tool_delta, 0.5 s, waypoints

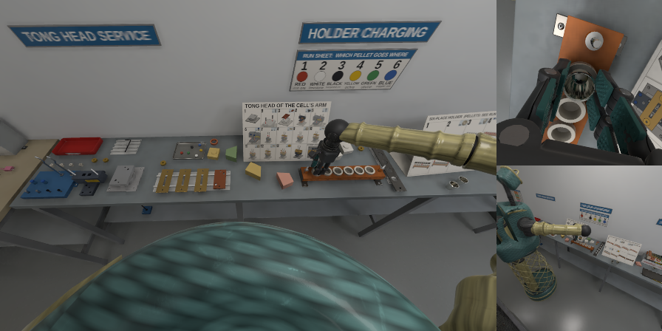R 329 700 491, 1 100 -2, -3 2 100, 33. Base. Camera 1634, 0 81 59, 100 0 0

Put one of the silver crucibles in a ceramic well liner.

R500501507500500500496 B500500500
